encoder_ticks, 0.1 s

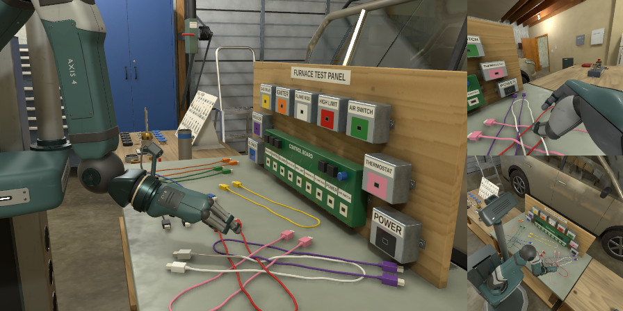R joints -64 37 137 -60 55, 257 480 98, -18 74 -65, 91 37 17, 18, tips 15 24 124, 15 70 125, 6 44 74. Torso joints 658. Base. Camera 898 286 395, -92 30 -24, 31 95 0
1324,2466,3610,1368,2669,18,15,24,124,15,70,125,6,44,74,658,0,0,2048

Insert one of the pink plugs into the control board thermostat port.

1254,2516,3523,1406,2744,18,15,24,124,15,70,125,6,44,74,658,0,0,2048
